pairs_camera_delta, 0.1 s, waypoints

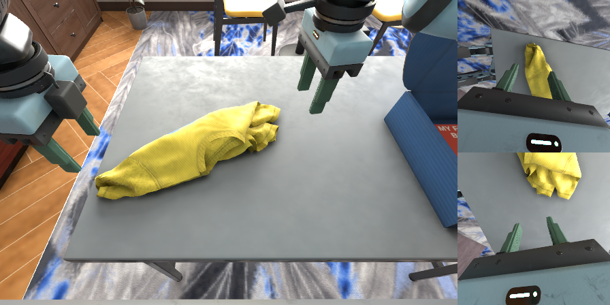R 144 -101 392, 1 58 81, -15 -80 58, 51. L -231 -10 348, -1 59 81, 6 -81 58, 61. Base. Head 0 54. Camera 415, 0 -58 -81

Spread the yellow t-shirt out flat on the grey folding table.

R: position x=-16 y=-5 z=+9 rotation rx=-0.1 ry=-7.0 rz=-9.3 | L: position x=+47 y=+19 z=+19 rotation rx=+0.2 ry=-6.6 rz=-9.2 grip=-3 | base forward=+0 left=+0 turn_left=+0.0 | head pan=+0.0 tilt=-0.6
